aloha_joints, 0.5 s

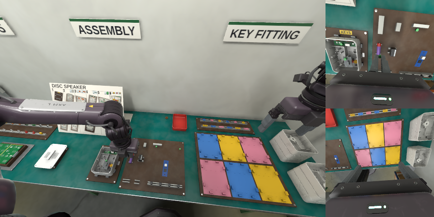R joints -11 132 16 114 -72 38 130, 413 -357 305, 0 0 -100, 0 -100 0, 110. L joints 99 51 -117 122 -69 -7 -20, 373 195 67, 0 -1 -100, 1 -100 1, 8. Torso joints 738. Base. Camera 136 8 645, 70 8 -71, 11 -99 0
[1.720, 0.888, -2.051, 2.136, -1.201, -0.115, -0.353, 0.07, -0.185, 2.305, 0.286, 1.985, -1.261, 0.662, 2.273, 1.00, 0.738, 0.000, 0.000, 0.000]

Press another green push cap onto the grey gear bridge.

[1.768, 1.356, -2.126, 2.281, -1.258, -0.201, -0.677, 0.00, -0.189, 2.306, 0.287, 1.983, -1.259, 0.661, 2.273, 1.00, 0.738, 0.000, 0.000, 0.000]
